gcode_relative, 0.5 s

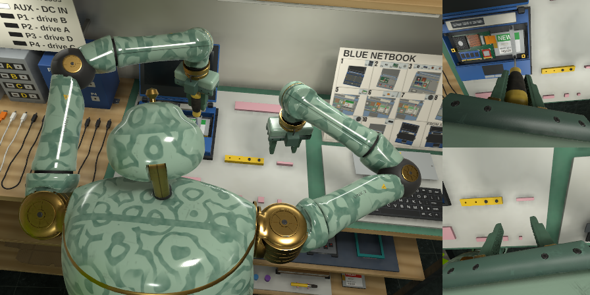R 419 -268 971, 6 2 -100, 17 -98 -1, 52. L 518 -17 1020, 0 0 -100, -33 -94 0, 29. Base. Camera -246 -124 1842, 60 3 -80, 8 -100 3

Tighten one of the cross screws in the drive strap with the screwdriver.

T2 G91 G1 X4.7 Y2.4 Z-1.0 A-0.2 B0.3 C48.5 S0.3
